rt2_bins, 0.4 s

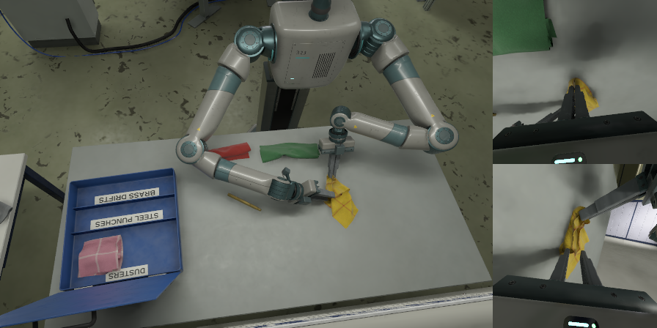R 555 38 928, 0 85 -53, 0 53 85, 27. L 457 80 917, 49 1 -87, -1 100 1, 3. Base. Camera 939 -376 2045, -45 8 -89, 12 99 4

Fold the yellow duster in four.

0 128 132 126 128 128 128 202 128 128 128 128 128 128 244 128 128 128
